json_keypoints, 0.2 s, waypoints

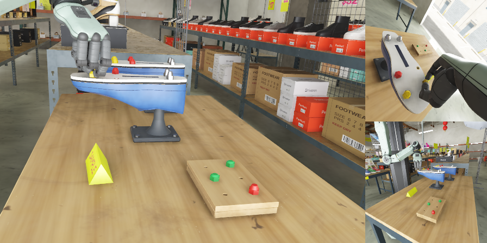R 183 342 159, 0 0 -100, 98 18 0, 3, tips 24 41 128, 24 71 131, 8 54 76, -14 51 68. Base. Camera 932 64 297, -77 56 -29, 57 82 6
{"arm": {"points": [183.1, 341.8, 278.9, 172.0, 339.5, 158.9, 194.2, 343.5, 158.8], "thumb": [23.8, 40.9, 127.6], "index": [24.0, 71.0, 131.0], "middle": [8.3, 54.0, 75.9], "ring": [-13.7, 51.1, 68.0]}, "base": [0.0, 0.0, 0.000]}

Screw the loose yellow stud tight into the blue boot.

{"arm": {"points": [183.0, 341.4, 278.8, 173.0, 339.0, 158.8, 192.7, 342.6, 158.8], "thumb": [23.6, 49.0, 123.9], "index": [26.0, 60.0, 125.0], "middle": [8.4, 54.1, 75.8], "ring": [-13.7, 52.1, 67.0]}}
